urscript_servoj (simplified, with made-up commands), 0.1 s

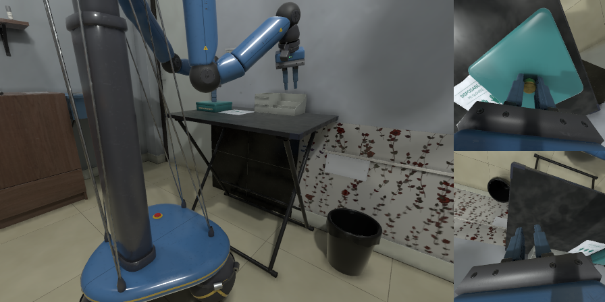R joints 37 -5 136 16 -113 -54, 382 -369 907, 38 3 -92, -41 90 -14, 22. L joints 2 31 70 0 -101 -46, 618 234 806, 0 0 -100, 70 72 0, 25. Torso joints 635. Base. Camera -422 -715 922, 74 60 -31, 63 -78 0
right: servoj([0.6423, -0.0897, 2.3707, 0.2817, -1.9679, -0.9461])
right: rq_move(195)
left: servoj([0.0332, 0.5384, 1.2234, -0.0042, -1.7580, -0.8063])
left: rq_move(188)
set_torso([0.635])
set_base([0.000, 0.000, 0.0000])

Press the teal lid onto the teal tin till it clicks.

right: servoj([0.6436, -0.0900, 2.3712, 0.2825, -1.9682, -0.9470])
left: servoj([0.0345, 0.5411, 1.2188, 0.0030, -1.7607, -0.8063])
left: rq_move(139)
set_base([0.000, 0.000, 0.0004])
